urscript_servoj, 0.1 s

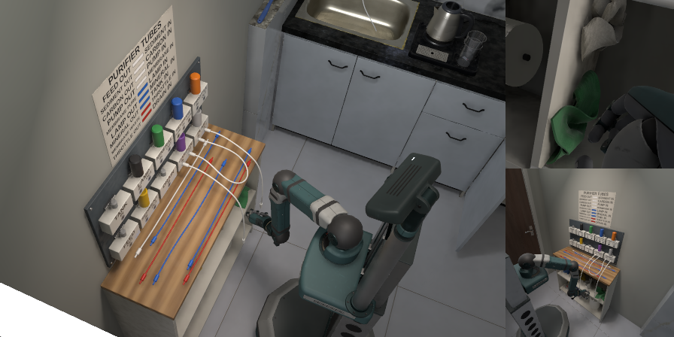R joints 35 103 88 -78 -71, 449 -301 522, 22 -84 -50, 97 25 0, 9, tips 18 30 106, 18 65 108, 6 43 74. Torso joints 625. Base. Camera 115 889 2517, 18 -57 -80, -92 -38 6
servoj([0.6036, 1.8014, 1.5438, -1.3671, -1.2360])
rq_move(230)
set_thumb([0.018, 0.030, 0.106])
set_index([0.018, 0.065, 0.108])
set_middle([0.006, 0.043, 0.074])
set_torso([0.625])
set_base([0.000, 0.000, 0.0000])

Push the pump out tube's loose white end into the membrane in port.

servoj([0.6345, 1.7847, 1.5057, -1.2631, -1.2541])
rq_move(243)
set_thumb([0.018, 0.035, 0.104])
set_index([0.018, 0.060, 0.106])
set_middle([0.006, 0.043, 0.072])
set_base([0.000, 0.000, 0.0006])
